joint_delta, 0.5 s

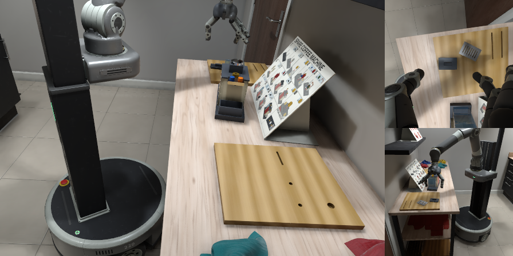R joints -32 31 -35 97 16 61 6, 659 89 977, 15 15 -98, 76 -65 2, 116, tips 0 -71 176, 30 125 157, 0 68 178, -30 122 159. Torso joints 716. Base. Camera -188 -994 1329, 46 69 -55, 86 -51 8

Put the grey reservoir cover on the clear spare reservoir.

R543573556533629383422501m500500500r500503497 B500500500
